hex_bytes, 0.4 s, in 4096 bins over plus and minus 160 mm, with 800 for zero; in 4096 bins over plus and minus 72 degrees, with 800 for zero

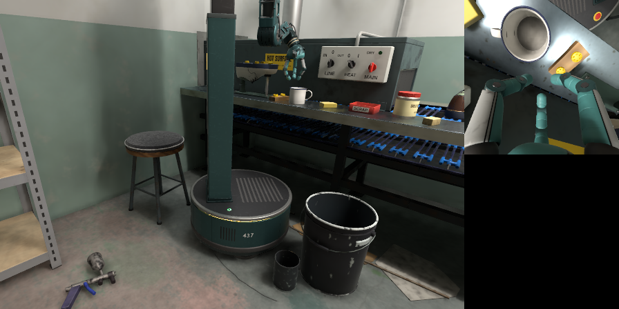R 336 101 1472, 6 100 6, -71 0 70, 36, tips 0 -26 153, 23 13 153, -23 13 152. Base. Camera 910, 1 35 94, 100 -3 0

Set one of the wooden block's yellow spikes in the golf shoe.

87EA41A1880B87C74EC17800800800800800800800800800800800800
